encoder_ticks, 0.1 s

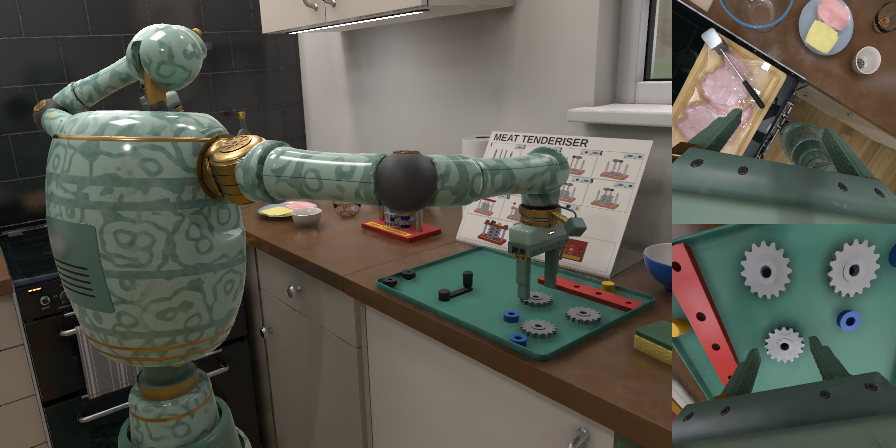R joints 118 90 -116 75 -120 101 -120, 364 -658 34, -1 0 -100, -96 28 1, 67. L joints 165 77 -114 131 159 -127 99, 336 330 284, 29 0 -96, 0 -100 0, 110. Torso joints 318. Base. Camera -594 -989 446, 74 61 -27, 62 -78 -6
3386,3073,723,2901,681,3201,679,67,3926,2926,746,3535,3863,600,3174,110,318,0,0,2048

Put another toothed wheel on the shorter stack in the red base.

3378,3071,718,2898,693,3184,684,67,3926,2925,746,3535,3862,601,3174,110,318,0,0,2048
